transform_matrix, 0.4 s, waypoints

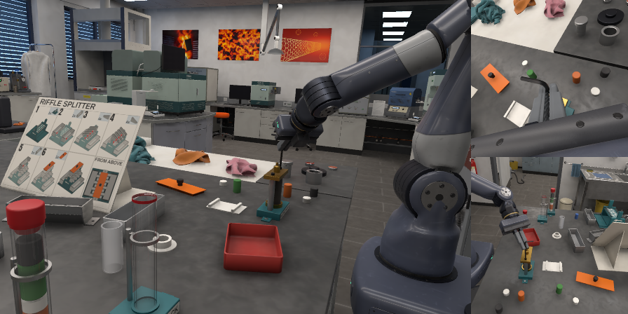R 404 -58 182, 53 -57 -63, -74 -68 -1, 4. Base. Camera 126 781 341, 44 -87 -22, -89 -46 5
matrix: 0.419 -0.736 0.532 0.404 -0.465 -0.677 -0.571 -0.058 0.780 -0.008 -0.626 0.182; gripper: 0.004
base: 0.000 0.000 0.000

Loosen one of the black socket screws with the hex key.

matrix: 0.548 -0.497 0.672 0.402 -0.317 -0.868 -0.383 -0.060 0.774 -0.003 -0.633 0.181; gripper: 0.000
